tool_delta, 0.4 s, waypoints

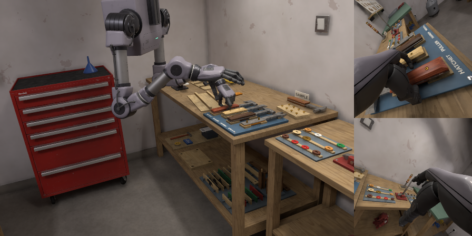R 177 330 1110, 56 83 0, 82 -56 -13, 96, tips 15 -12 123, 26 105 124, 5 106 125, -16 106 122, -40 102 103. L 229 576 1552, 0 100 -1, -51 1 86, 29, tips 15 -16 109, 24 -76 109, 5 -44 65, -12 -41 58, -28 -39 53. Base. Camera 606, -3 36 93, 100 8 0

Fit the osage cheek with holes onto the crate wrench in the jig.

L494505477500500500498t500498500i500500500m500500508r500501507l500501506
